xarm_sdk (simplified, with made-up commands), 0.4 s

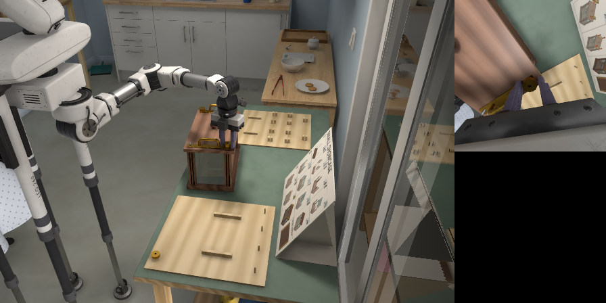R 708 186 218, 0 0 -100, 96 -29 0, 32. Base. Camera 966 -986 965, -18 82 -55, 98 21 -1
arm.set_servo_cartesian([707.7, 186.4, 218.2, -179.8, -0.2, 73.2])
arm.set_gripper_position(246)
base.move(0.0, 0.0, 0.0)

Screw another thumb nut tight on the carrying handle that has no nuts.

arm.set_servo_cartesian([707.5, 187.7, 218.2, -179.7, -0.3, 123.7])
base.move(0.0, 0.2, 0.0)
